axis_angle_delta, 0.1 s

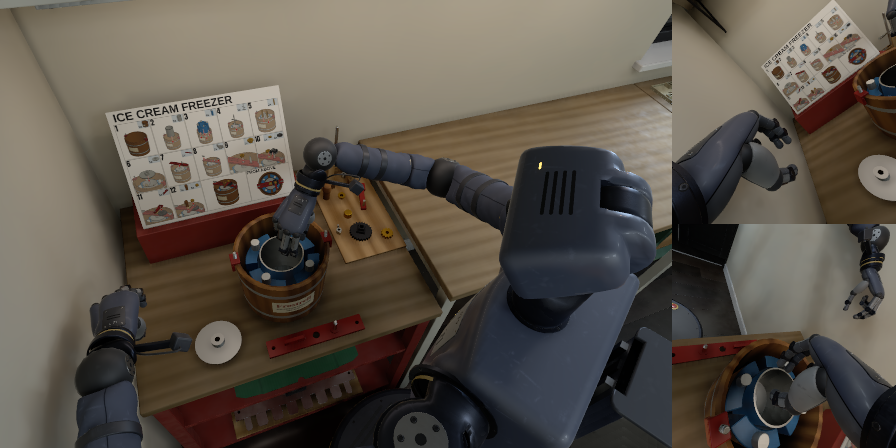R 517 -39 234, 6 3 -100, -23 97 2, 34, tips 15 22 124, 24 71 125, 6 71 125, -10 40 66, -21 39 60. L 590 314 296, 29 -18 -94, -80 49 -34, 32, tips 14 -24 124, 24 -70 125, 6 -71 125, -10 -40 66, -21 -39 60. Base. Camera 105 395 1063, 36 -51 -78, -77 -64 6

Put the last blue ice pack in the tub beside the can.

right position: -0.5 -0.2 -0.8; thumb: 0.0 0.1 0.0; index: 0.0 0.1 0.0; middle: 0.0 0.0 0.0; ring: 0.0 0.0 -0.1; little: 0.0 0.0 0.0
left position: 0.0 0.0 0.0; gripper: 3.2; thumb: 0.0 0.0 0.0; index: 0.0 -0.1 0.0; middle: 0.0 0.0 0.0; ring: 0.0 0.0 0.0; little: -0.1 0.0 -0.1
